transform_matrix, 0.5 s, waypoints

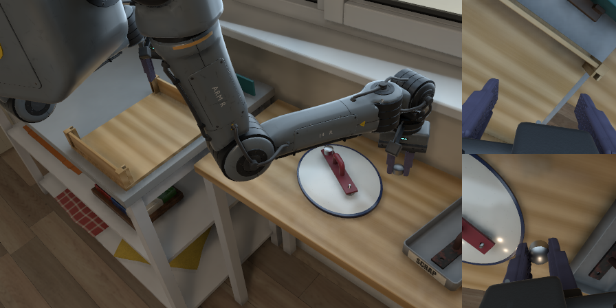R 338 -541 895, 0 -1 -100, 4 -100 1, 24. L 454 92 982, 0 0 -100, 0 -100 0, 94. Base. Camera -420 -546 1643, 64 36 -68, 37 -92 -14
right matrix: 0.999 0.037 -0.003 0.338 0.037 -0.999 -0.007 -0.541 -0.003 0.007 -1.000 0.895; gripper: 0.024
left matrix: 1.000 0.000 0.000 0.454 0.000 -1.000 0.000 0.092 0.000 0.000 -1.000 0.982; gripper: 0.094
base: 0.000 0.000 0.000

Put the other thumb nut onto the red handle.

right matrix: 0.662 0.750 -0.002 0.331 0.750 -0.662 0.003 -0.502 0.001 -0.004 -1.000 0.897; gripper: 0.000
